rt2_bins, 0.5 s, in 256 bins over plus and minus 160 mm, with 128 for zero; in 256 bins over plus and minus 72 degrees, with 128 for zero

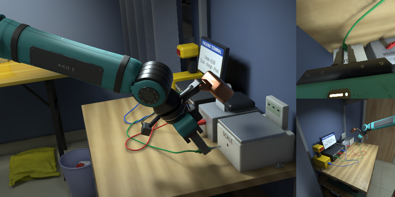R 814 -287 873, 52 -2 -85, 4 100 0, 12. Camera 500 -1044 1338, 22 90 -37, 96 -27 -9

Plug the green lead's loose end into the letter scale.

0 140 127 128 127 128 128 254
